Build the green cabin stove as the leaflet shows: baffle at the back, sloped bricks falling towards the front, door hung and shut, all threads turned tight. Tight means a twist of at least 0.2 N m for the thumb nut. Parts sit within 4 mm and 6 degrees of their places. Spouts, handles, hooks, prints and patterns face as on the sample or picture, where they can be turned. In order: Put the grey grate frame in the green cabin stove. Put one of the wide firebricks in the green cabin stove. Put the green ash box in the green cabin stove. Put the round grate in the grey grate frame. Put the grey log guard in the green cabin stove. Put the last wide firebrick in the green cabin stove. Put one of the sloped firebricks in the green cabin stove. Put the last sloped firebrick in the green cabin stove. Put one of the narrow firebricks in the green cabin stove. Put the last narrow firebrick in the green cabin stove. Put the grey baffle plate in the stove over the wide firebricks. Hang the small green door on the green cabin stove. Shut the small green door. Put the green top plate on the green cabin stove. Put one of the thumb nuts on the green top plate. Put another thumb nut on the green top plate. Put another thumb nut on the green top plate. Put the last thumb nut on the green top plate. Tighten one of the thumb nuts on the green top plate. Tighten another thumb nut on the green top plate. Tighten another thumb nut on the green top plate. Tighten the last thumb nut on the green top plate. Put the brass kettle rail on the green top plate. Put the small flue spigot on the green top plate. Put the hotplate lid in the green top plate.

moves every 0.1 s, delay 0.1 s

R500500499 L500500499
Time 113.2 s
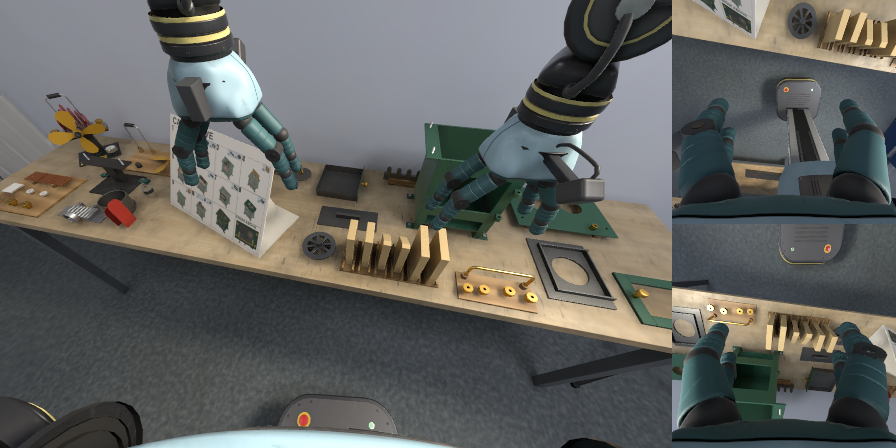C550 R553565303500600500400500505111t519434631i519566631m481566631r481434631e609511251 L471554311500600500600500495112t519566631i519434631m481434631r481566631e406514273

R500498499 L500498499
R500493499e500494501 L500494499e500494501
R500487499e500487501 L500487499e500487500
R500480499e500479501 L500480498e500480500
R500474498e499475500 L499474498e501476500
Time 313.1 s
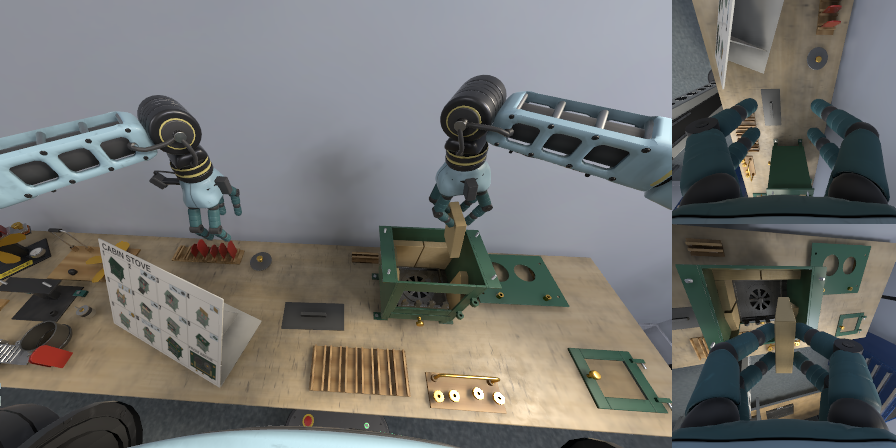C550 R566597331527596498596473496013t519486630i519516630m481515630r481485630e606542279 L441604329500600500505500600055t518536631i519465631m481464631r481536631e389546273

R517514507
hold
R502502500
hold
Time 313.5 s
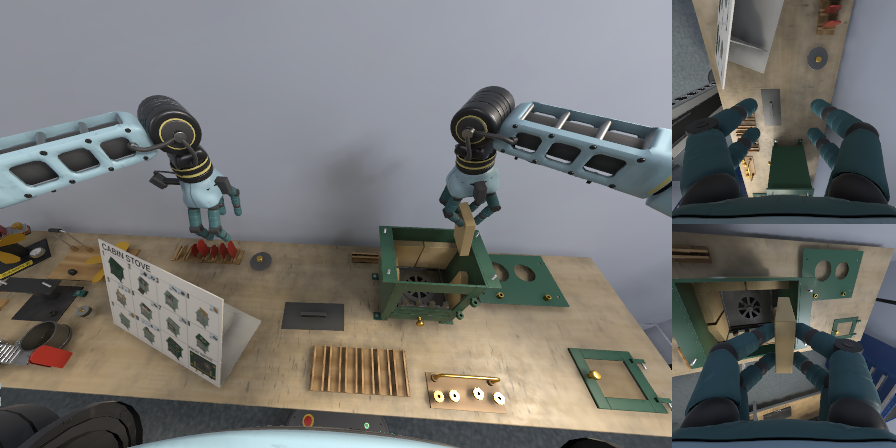C550 R572601334529596499596471496013t519486630i519516630m481515630r481485630e608545278 L441604329500600500505500600055t518536631i519465631m481464631r481536631e389546272

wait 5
R499499498
hold
hold
hold
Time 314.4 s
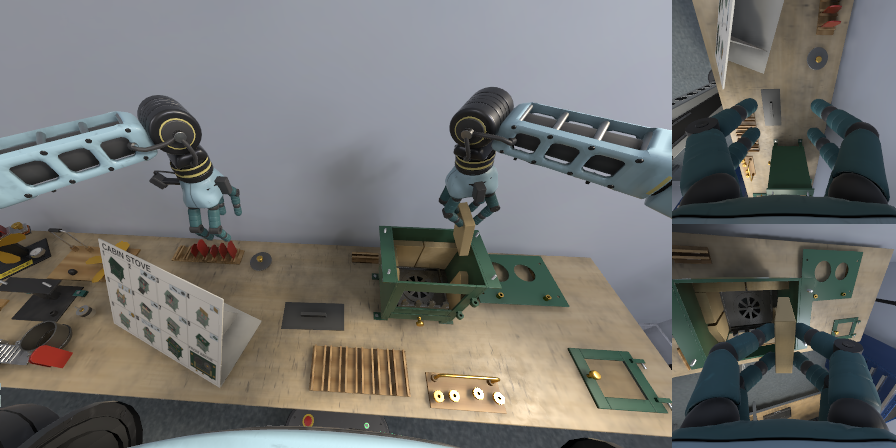C550 R572601334529596499596471496013t519486630i519516630m481515630r481485630e607545278 L441604329500600500505500600055t518536631i519465631m481464631r481536631e389546273

hold
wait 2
R500513499
R500528499499499499500
R500542500
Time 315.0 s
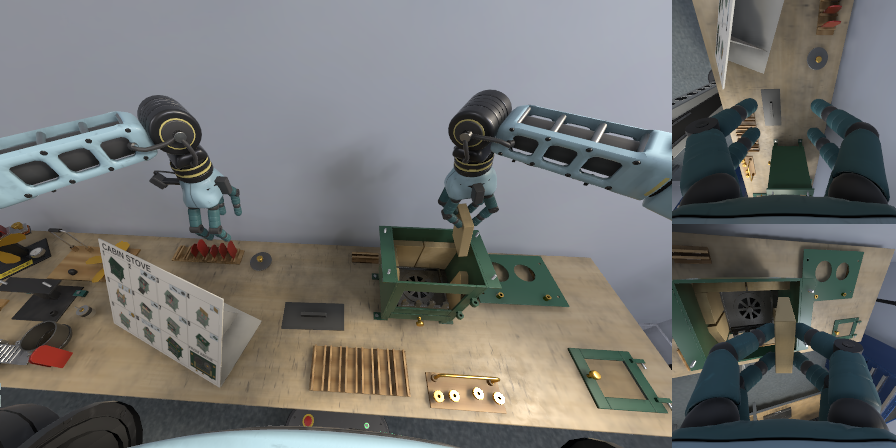C550 R572603335529596499596471496013t519486630i519516630m481515630r481485630e607545278 L441604329500600500505500600055t518536631i519465631m481464631r481536631e389546273

R500548500499499499500
R500549500499499499500
R500547500
R501542501500499499500e492514507
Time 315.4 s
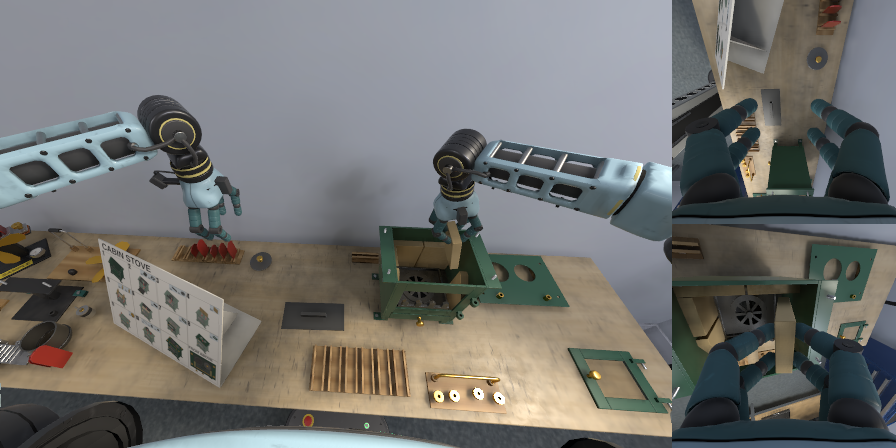C550 R572620335531595497595469498013t519486630i519516630m481515630r481485630e606551280 L441604329500600500505500600055t518536631i519465631m481464631r481536631e389546272

R501536502
R503529502
R505523501
R508520499t500523488i500463476
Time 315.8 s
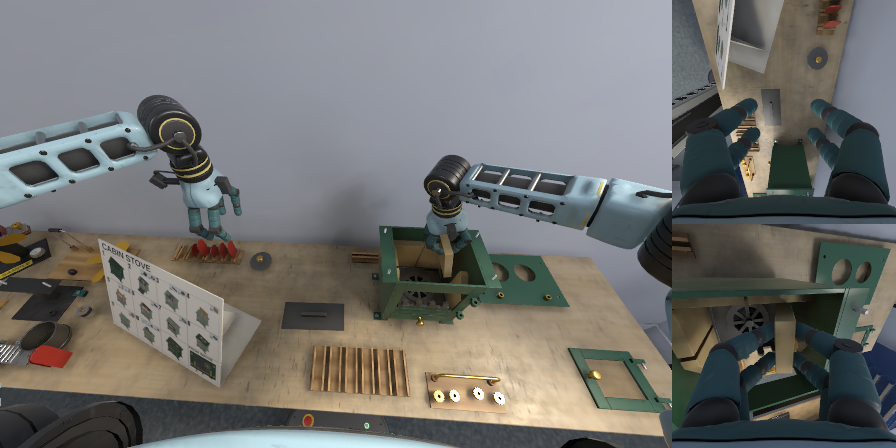C550 R572631336531595497595469498013t519486630i519516630m481515630r481485630e604556282 L441604329500600500505500600055t518536631i519465631m481464631r481536631e389546272

R509517498
R510517498
R511516498
R511516499
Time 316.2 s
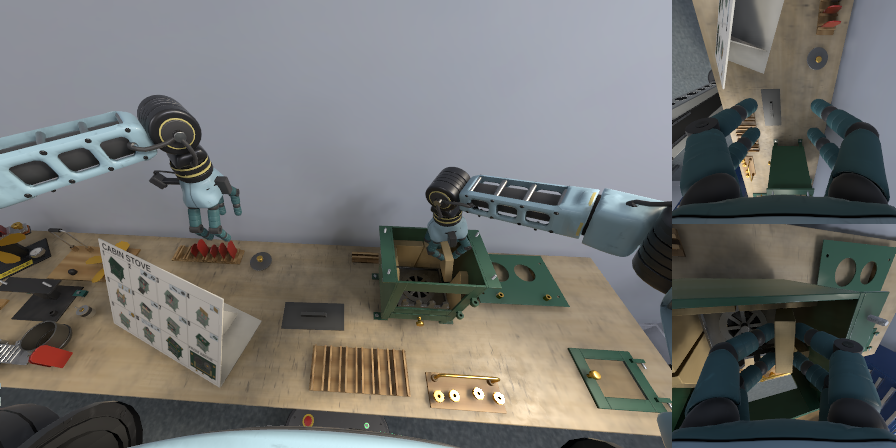C550 R576639336531595497595469498013t519486630i519516630m481515630r481485630e604559282 L441604329500600500505500600055t518536631i519465631m481464631r481536631e389546273

R510516499
R506514499
R503512499
R501510499
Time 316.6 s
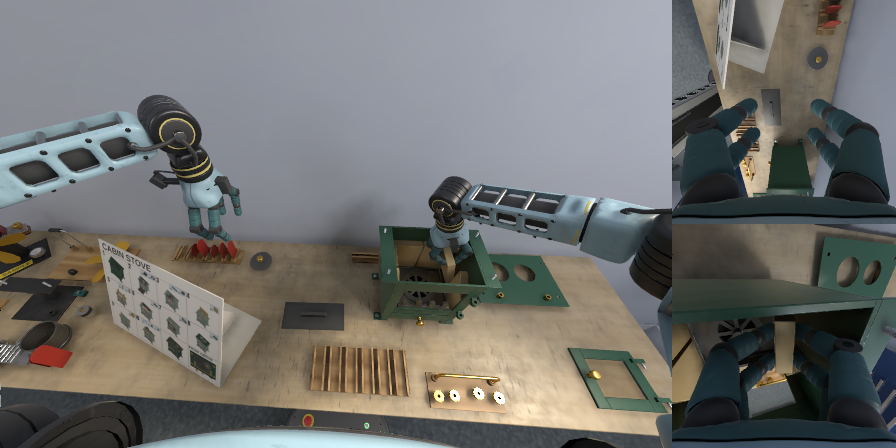C550 R578644336531595497595469498013t519486630i519516630m481515630r481485630e604561282 L441604329500600500505500600055t518536631i519465631m481464631r481536631e389546273

R500509499
R500509499
R500508499
R500506499
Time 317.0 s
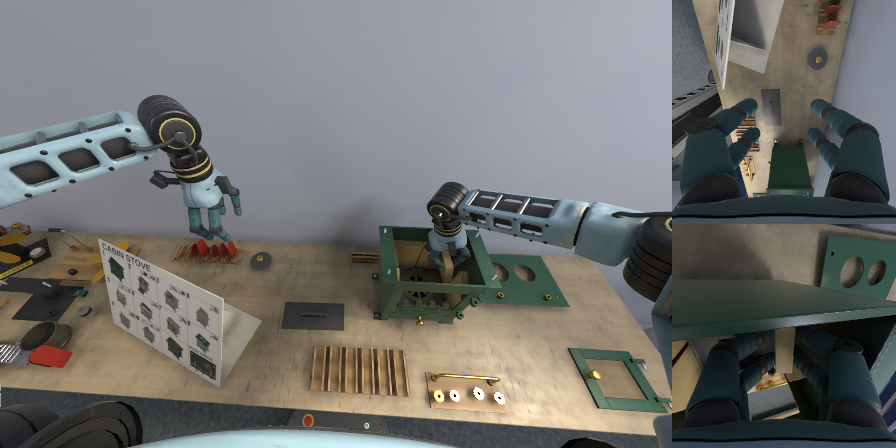C550 R579648336531595498595469498013t519486630i519516630m481515630r481485630e604563282 L441604329500600500505500600055t518536631i519465631m481464631r481536631e389546273

hold
hold
hold
hold
R501500499
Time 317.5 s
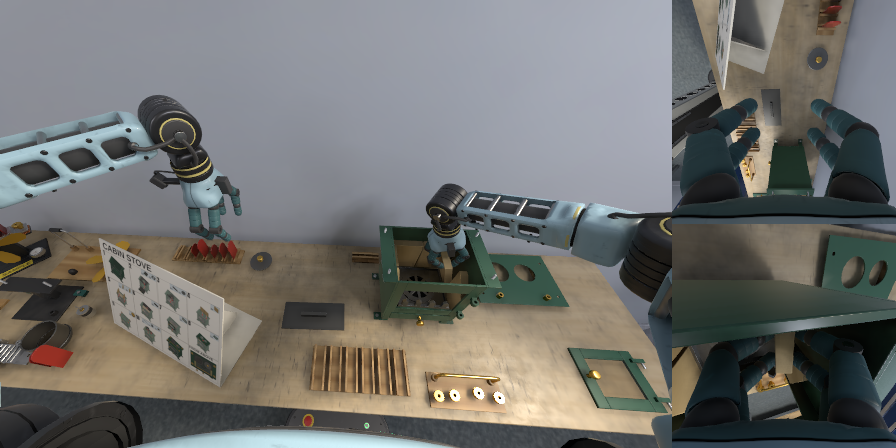C550 R578648336531595498595469498013t519486630i519516630m481515630r481485630e604563282 L441604329500600500505500600055t518536631i519465631m481464631r481536631e389546273

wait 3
Rt500514494i500476488m500476487r500523489 Lt500510500i500490500m500491500r500509500
Rt500502499i500496498m500496498r500504498 Lt500518500i500481500m500482500r500518500
Rt500498500i500502500m500502500r500498500
Rt500496500i500504500m500504500r500496500
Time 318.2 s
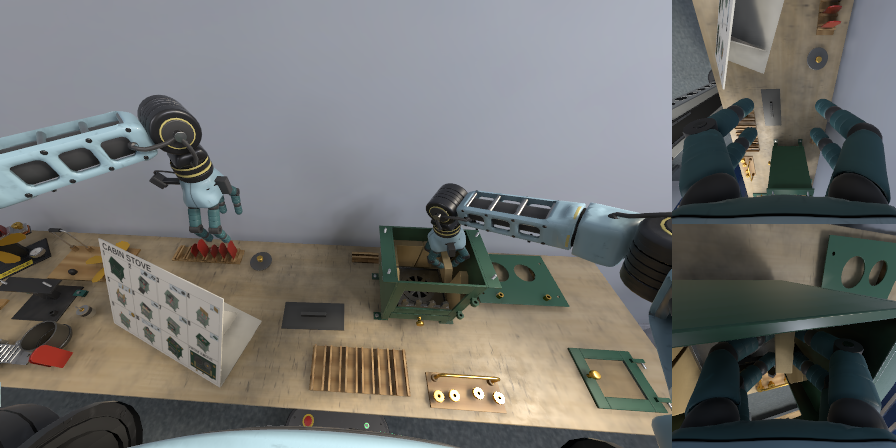C550 R578648336531595498595469498014t519485630i519516630m481515630r481484630e604563282 L441604329500600500505500600071t518544632i519457632m481457632r481543632e389546273

hold
hold
Rt500498500m500502500
Rr500499500
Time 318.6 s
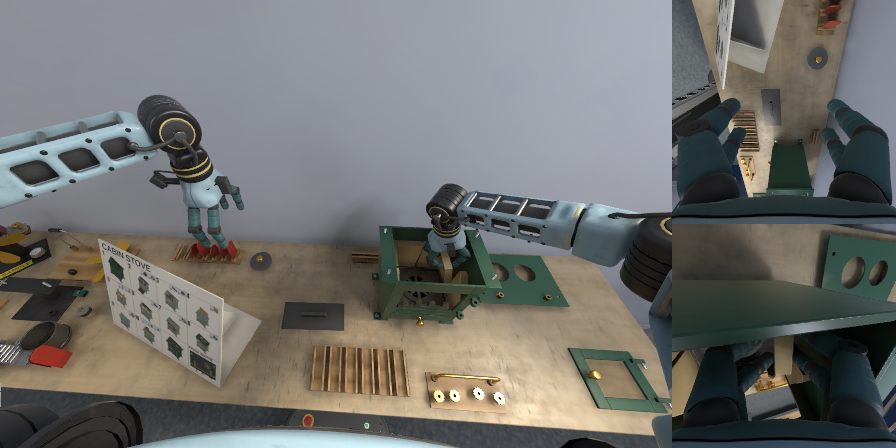C550 R578649336531595498595469498022t519482630i519520630m481519630r481481630e603563282 L441604329500600500505500600091t518553631i519446631m481447631r481553632e389546273

R500499499500500497500 L503504497500503500500
R501497498500501491500 L510516494500510500500
R502495498500501484500 L519531490500519500500
R503492498501501477500 L527545486500528500500
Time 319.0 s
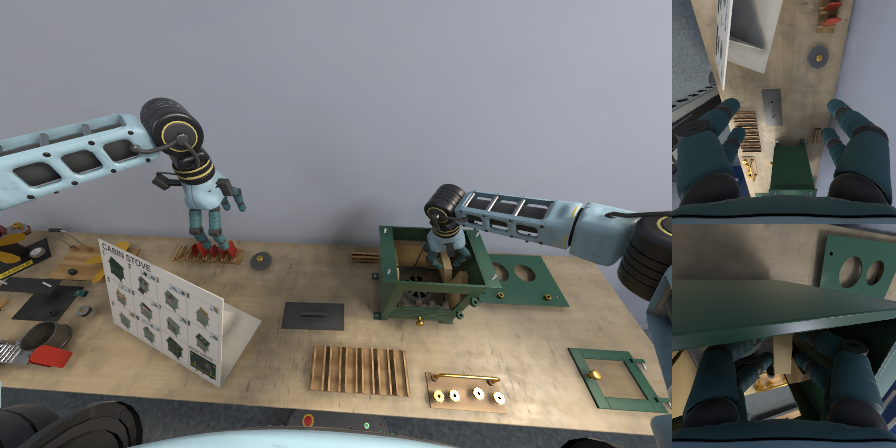C550 R579648336535594497594465498023t519480630i519520630m481520630r481480630e602563283 L442606329500600500509500600091t518553631i519446631m481446631r481554631e389547273

R504490498501501475500 L533554482500534500500
R507490498500501476500t500499501i500501501m500501501r500499501 L537559480501537499500
R508491498500501480500t500498501 L539562479501539499500e521517523
L539562479501540499500
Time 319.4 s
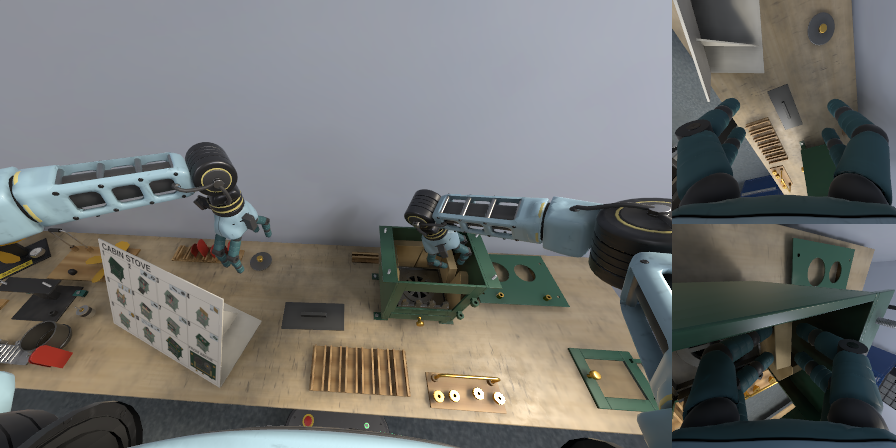C550 R581645335558581497581442497024t519480630i519520630m481520630r481480630e595563288 L452623324499600499544501590091t518553631i519446631m481446631r481554631e393552278

R501492499i500501500m500501500r500499500 L539563479500540499500
R494480499500500500500 L539562479500540499500
R489465499500500507500 L539563479500539499500
R488449499501500519500 L539563479501539499500
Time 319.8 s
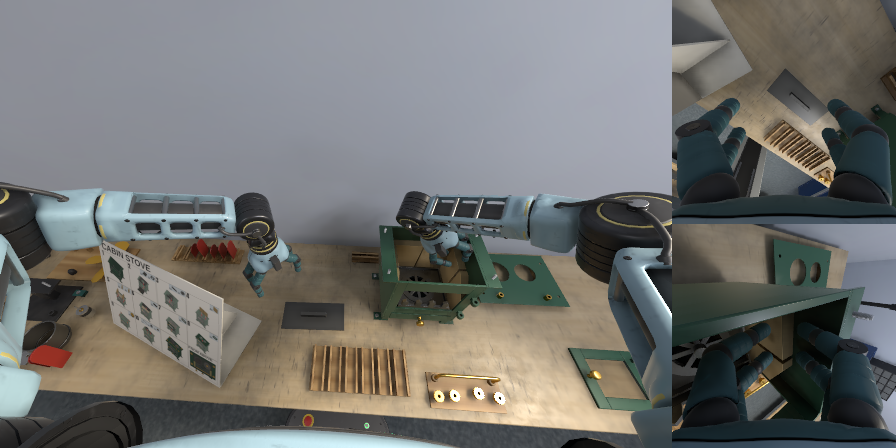C550 R581642335566575497575434496026t519479631i519521631m481521631r481478631e592562289 L465644317500600499580501560091t518553631i519446631m481446631r481554631e402559287

R490442498502504528500 L538562480501539499500
R493443495505514530500 L536560481501536499500
R496452492506525527500 L531555484501531499500
R497464490506533520500 L520547489501520499500e532526504
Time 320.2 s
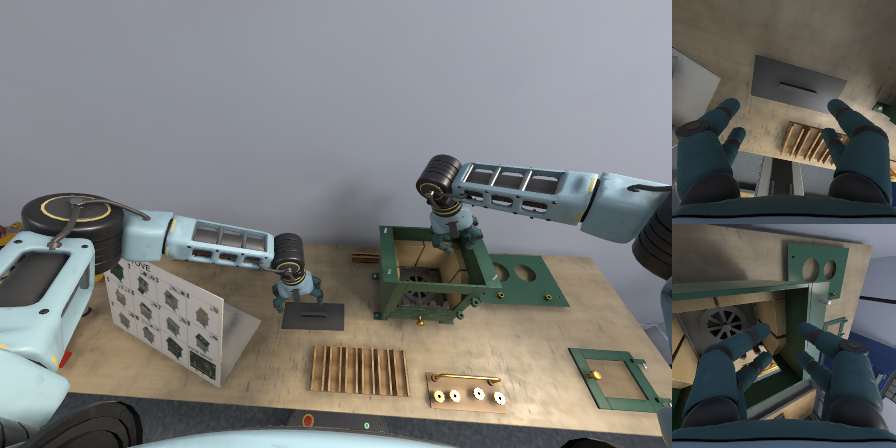C550 R577624335544590497589456490027t519479631i519522631m481522631r481478631e603553283 L478666311500600499598501518091t518553631i519446631m481446631r481554631e416571294

R498474489505538515500 L510536494501511499500
R498481488505541511500 L503521498
R498484487506542508500
R499485486506542507500
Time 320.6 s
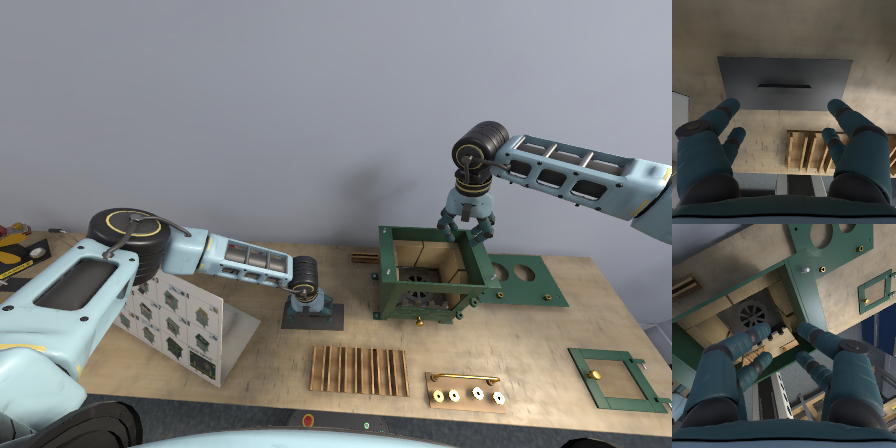C550 R576615332524597491586475456027t519479631i519522631m481522631r481478631e610551276 L483680308500600499600500500091t518553631i519446631m481446631r481554631e424578295

R499485486507542506500e514495483 L499500499501500500500
R499485486507542506500
R499485487507542505500
R498485487508541504500
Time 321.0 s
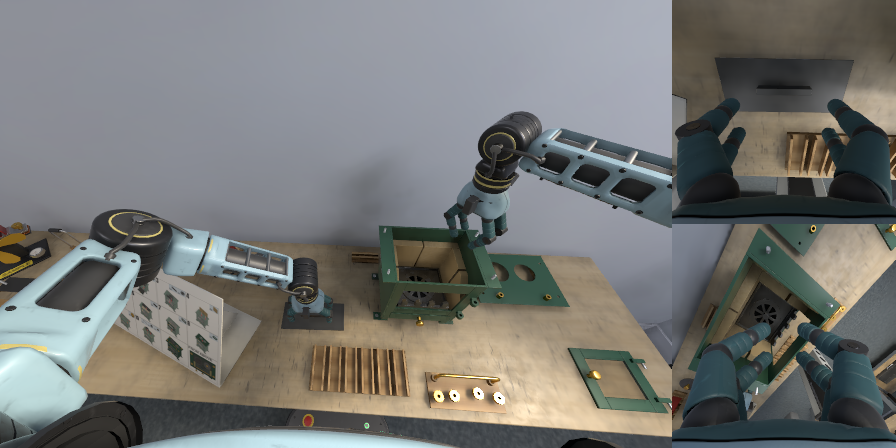C550 R575609327509599491550488414027t519479631i519522631m481522631r481478631e615550270 L484681308500600500600500499091t518553631i519446631m481446631r481554631e424579295

R498487487507538504500
R498489489506532503500
R499492491504524502500
R499495495503514501500
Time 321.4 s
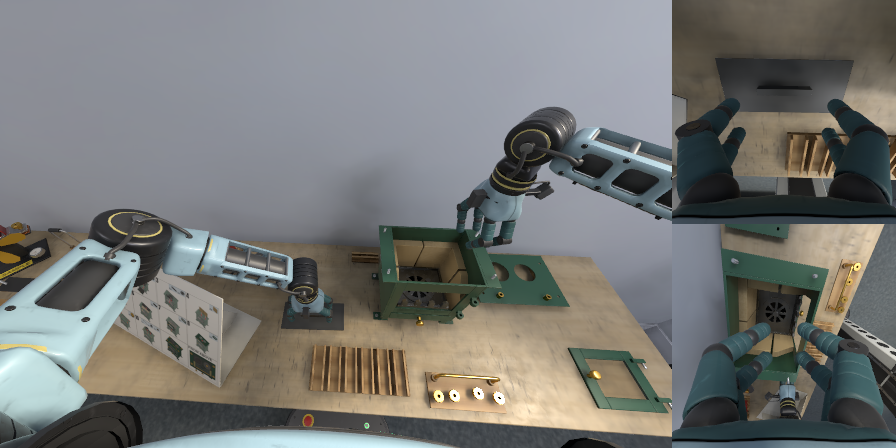C550 R575605324501600498507498400027t519479631i519522631m481522631r481478631e620550263 L484681309500600500600500499091t518553631i519446631m481446631r481554631e424579295

hold
hold
hold
hold
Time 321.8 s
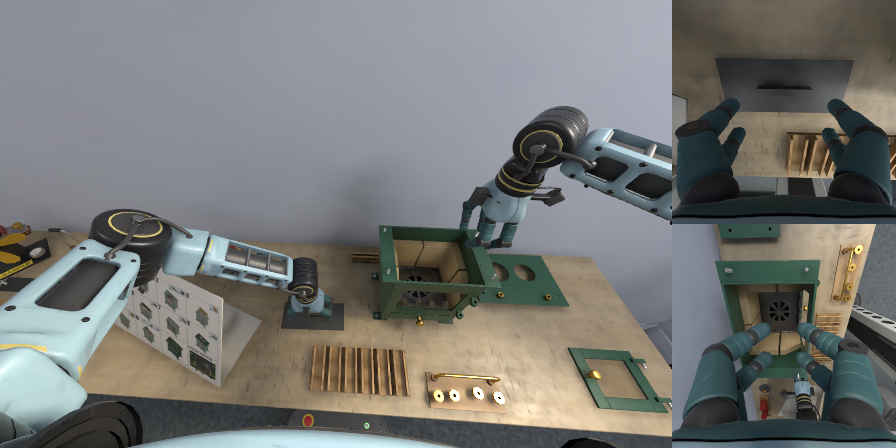C550 R575604323500600501495501400027t519479631i519522631m481522631r481478631e621550261 L484681309500600500600500499091t518553631i519446631m481446631r481554631e424579295

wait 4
R498499499 L499500500
hold
hold
hold
L499512498
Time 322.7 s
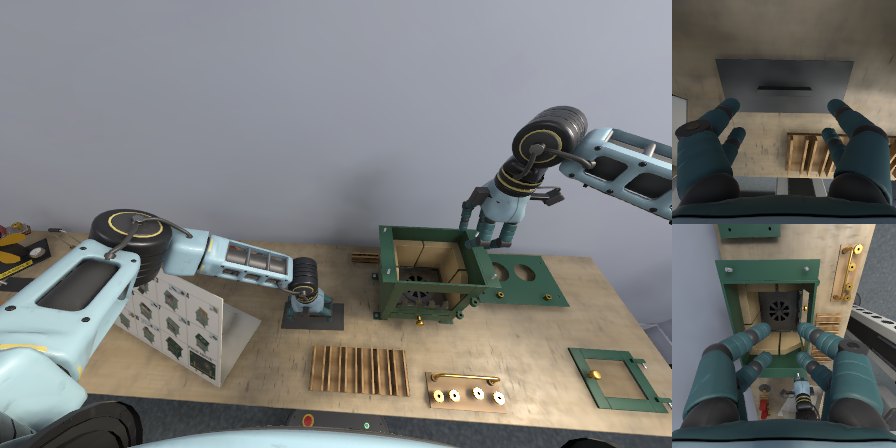C550 R575603323500600500495500400027t519479631i519522631m481522631r481478631e621550261 L483681309500600500600500499091t518553631i519446631m481446631r481554631e424579295

L500523497
L500528497500501500500
L500526498
L499522499
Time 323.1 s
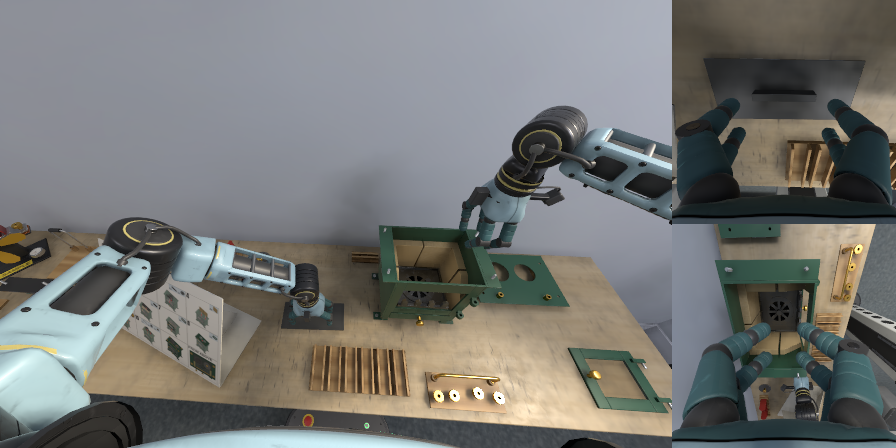C550 R575603323500600500495500400027t519479631i519522631m481522631r481478631e621550262 L484687308500600500600500499091t518553631i519446631m481446631r481554631e427582294

L500519499
L499513499
hold
hold
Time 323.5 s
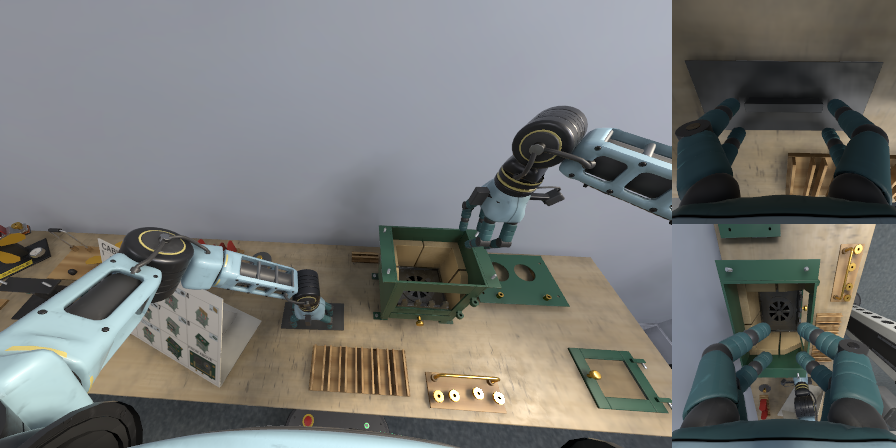C550 R575603323500600500495500400027t519479631i519522631m481522631r481478631e621550262 L484694308500600500600500498091t518553631i519446631m481446631r481554631e429587293

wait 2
Lt500489500i500512500m500511500r500489500
hold
Lt500489500i500511500m500511500r500489500
Lt500502500i500499500m500511500r500490500
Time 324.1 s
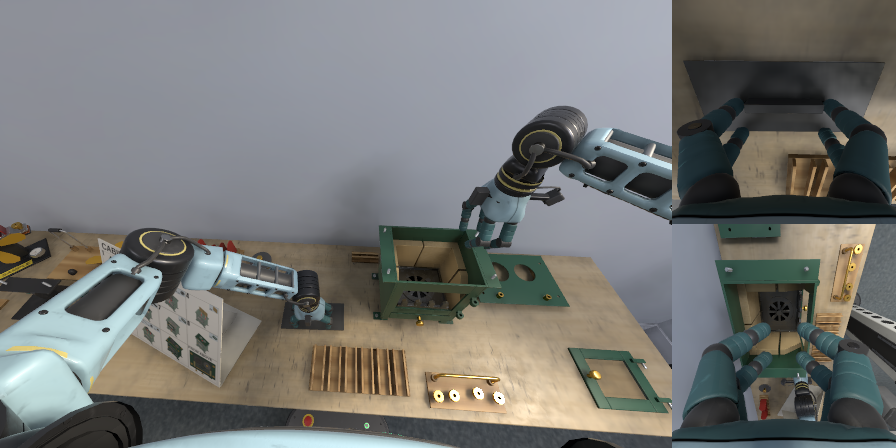C550 R575603323500600500495500400027t519479631i519522631m481522631r481478631e621550262 L484694308500600500600500498077t518546631i519453631m481453631r481547632e430587293

Lm500511500r500489500
Lm500511500r500489500
Lm500512500r500489500
Lm500512500r500488500
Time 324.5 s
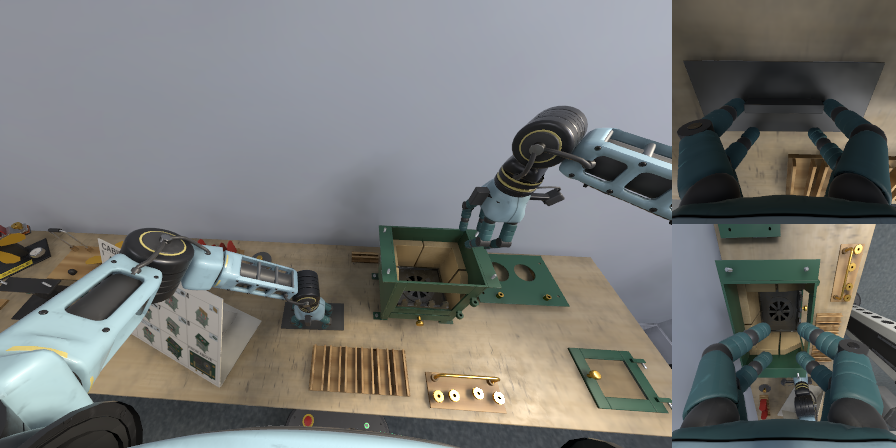C550 R575603323500600500495500400027t519479631i519522631m481522631r481478631e621550262 L484694308500600500600500498080t518548632i519452631m481465631r481535632e430587293

Lt500488499i500519499m500516496r500484496
Lt500497500i500504500m500505500r500495500
Lt500498500i500505500m500505499r500494499
Lt500485499i500524498m500519493r500481493
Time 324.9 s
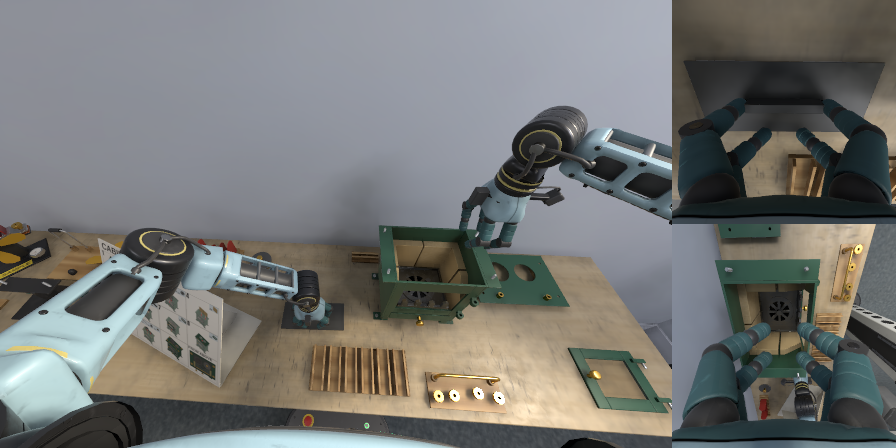C550 R575603323500600500495500400027t519479631i519522631m481522631r481478631e621550262 L484694308500600500600500498076t518546631i519454631m481479630r481521630e430587293

Lt500471496i500543491m500535482r500465482
Lt500466494i500550486m500537477r500464477
L499496499m500523485r500477485
L499491499t500464492i500553482m500525483r500475483
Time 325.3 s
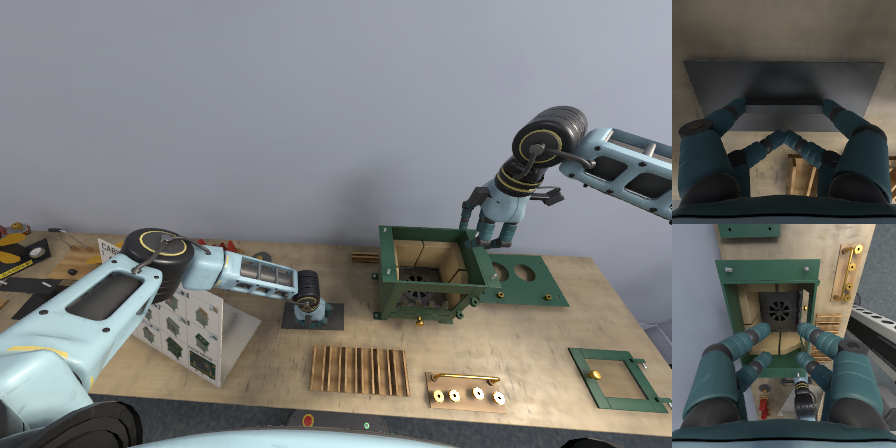C550 R575603323500600500495500400027t519479631i519522631m481522631r481478631e621550261 L484694308500600500600500498073t518544631i519455631m481495625r481505625e430587293

L499482499m500525484
L500473500
L502460502
L503448507e489470509
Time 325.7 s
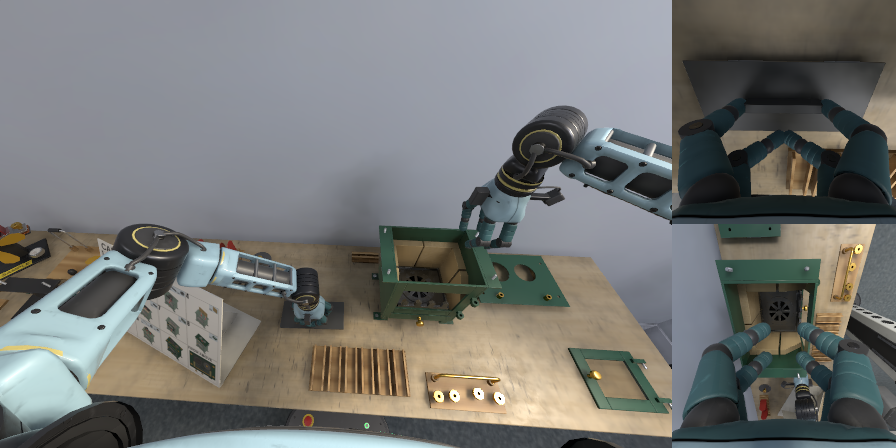C550 R575603323500600500495500400027t519479631i519522631m481522631r481478631e621549261 L484691308500600500600500498073t518544631i519455631m481495625r481505625e428584293

L506439513e492466510
L508435519e494465509
L510433523500501500500e497467508
L511432526e499468507
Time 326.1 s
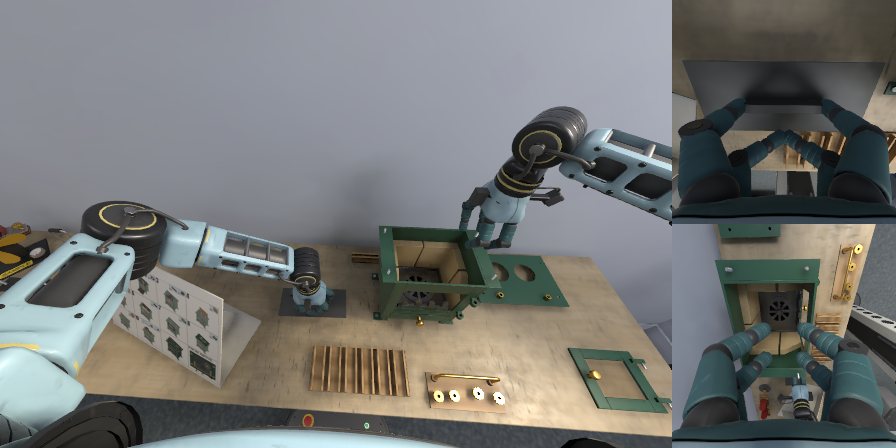C550 R575604323500600500495500400027t519479631i519522631m481522631r481478631e621550261 L485672312500600500600500498073t518544631i519455631m481496626r481505625e424574296

L512432526e501469506
L512432526500501500500e503471505
L512432526e507470505
L511433526500501500500e507471504
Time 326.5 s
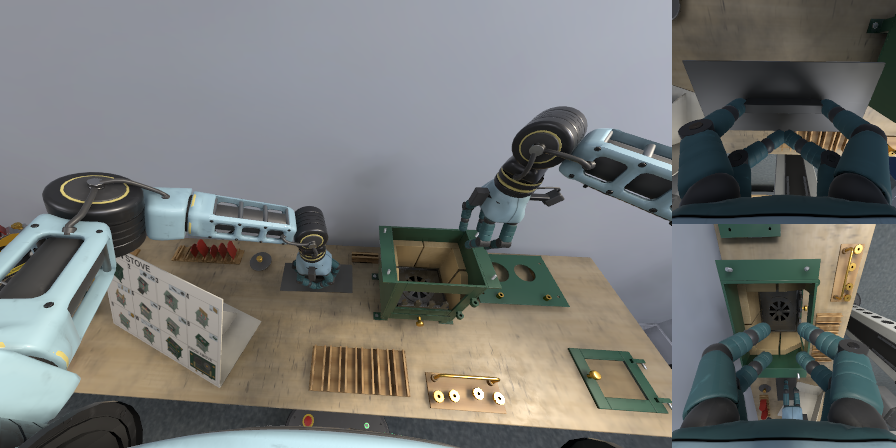C550 R575604322500600500495500400027t519479631i519522631m481522631r481478631e621550261 L489649321500600500600500497073t518544631i519455631m481496626r481505625e423563298

L511434525e509473503
L511435525500501500500e513474503
L510441522
L508451518501501500500
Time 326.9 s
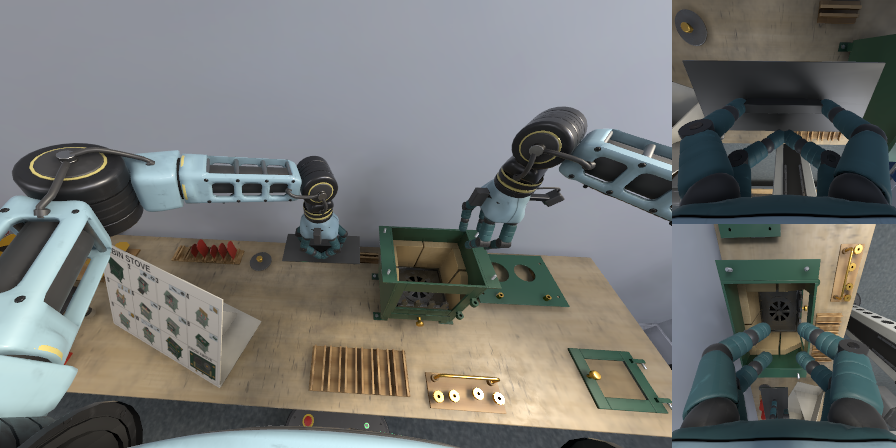C550 R575604322500600500495500400027t519479631i519522631m481522631r481478631e621550261 L493627331500600499600500496073t518544631i519455631m481496626r481505625e426553299

L505465512
L502480506
hold
hold
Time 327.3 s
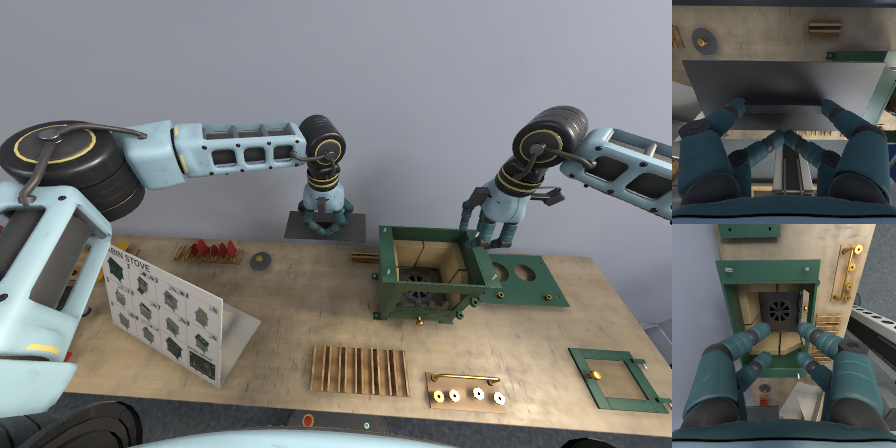C550 R575603322500600500495500400027t519479631i519522631m481522631r481478631e621549261 L495614336500600500600500495073t518544631i519455631m481496626r481505625e428548299

hold
hold
B500495500
B500486500
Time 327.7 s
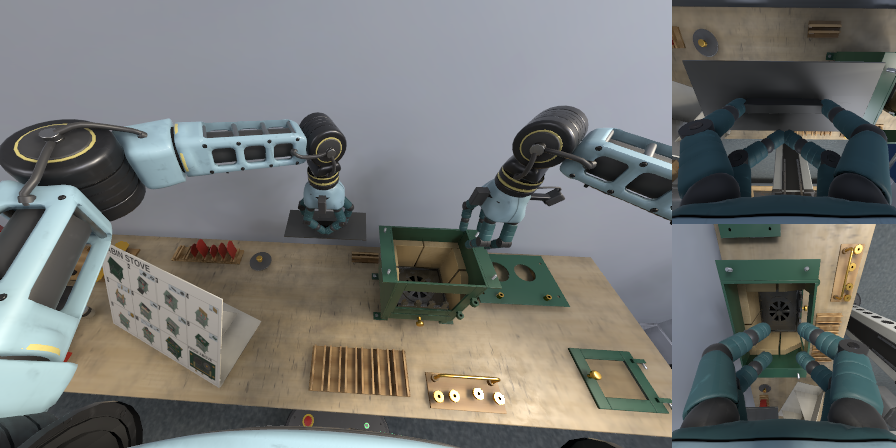C550 R575603322500600500495500400027t519479631i519522631m481522631r481478631e621549261 L495614336500600500600500495073t518544631i519455631m481496626r481505625e429548299

B500475500
B500466500
L506498498 B500458500
B500452500
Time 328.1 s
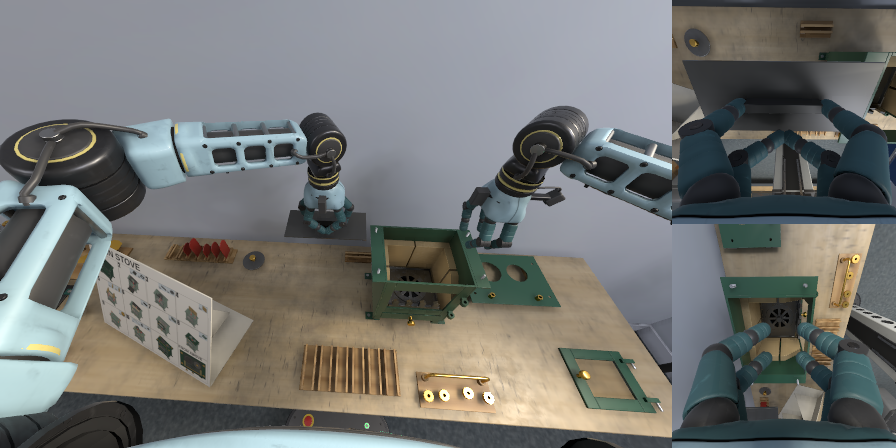C550 R575603322501600500495500400027t519479631i519522631m481522631r481478631e626549261 L496614336500600500600499495073t518544631i519455631m481496626r481505625e433548299

B500447500
B500444501
B501443501
B501443500
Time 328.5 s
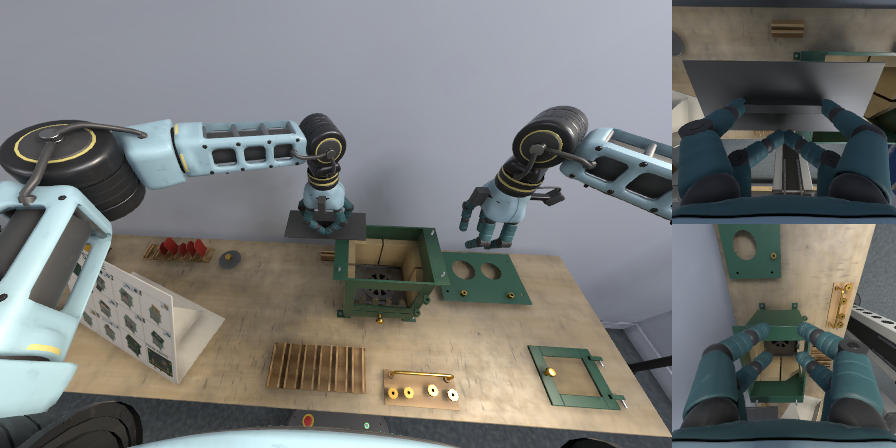C550 R575603322500600500495500400027t519479631i519522631m481522631r481478631e621549261 L495614336500600500600500495073t518544631i519455631m481496626r481505625e429548299

B500445500
B500450500
B500456500
B500463500
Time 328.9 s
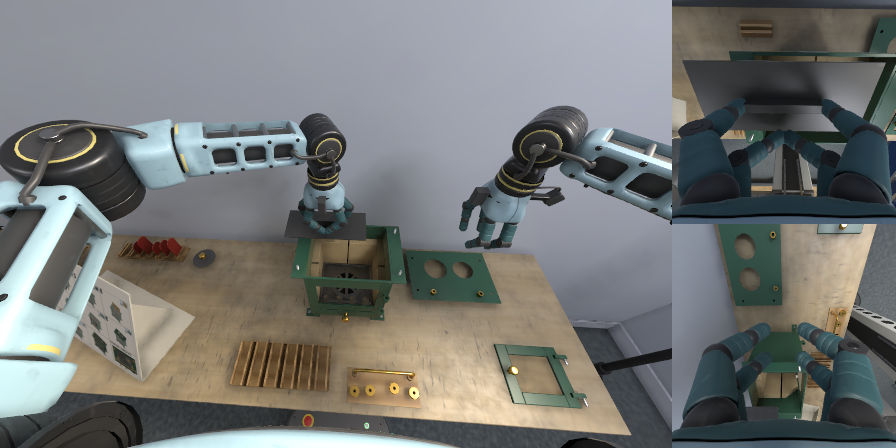C550 R574604322500600500495500400027t519479631i519522631m481522631r481478631e623549261 L495614336500600500600500495073t518544631i519455631m481496626r481505625e430548299

B500471500
B500481500
B500491500
hold
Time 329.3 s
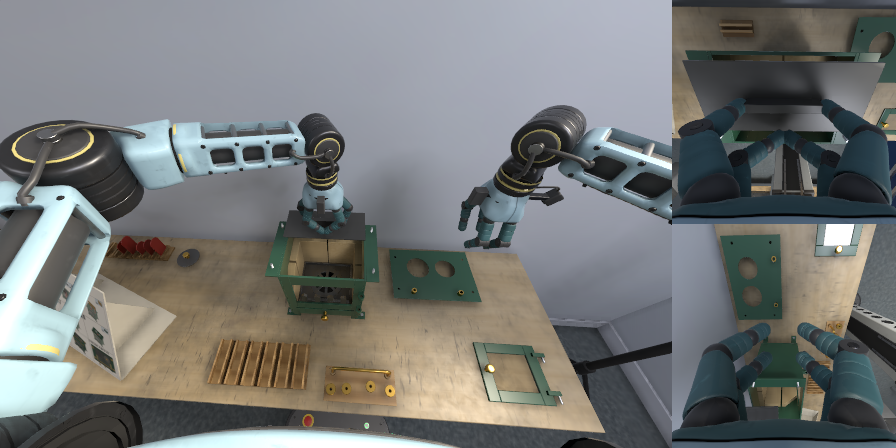C550 R574604322500600500495500400027t519479631i519522631m481522631r481478631e620549261 L494614336500600500600500495073t518544631i519455631m481496626r481505625e427548299

hold
hold
R501500498
hold
